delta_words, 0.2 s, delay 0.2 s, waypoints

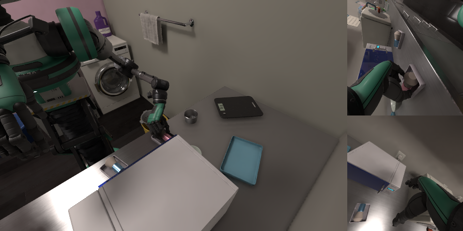R -298 231 224, 0 100 0, 52 0 -85, 96, tips 15 -12 123, 21 106 124, 4 106 125, -13 107 122, -28 104 102. L -78 535 461, 41 84 -36, 66 0 75, 23, tips 13 -20 125, 15 -73 125, 6 -43 74, -10 -40 66, -22 -39 60. Camera 568, -4 68 73, 100 6 0

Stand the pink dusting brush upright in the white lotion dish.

R near 1 tipaway 0 L down 5 tipaway 0 close 7t503494500i500505500m500500501r500500500l501500500
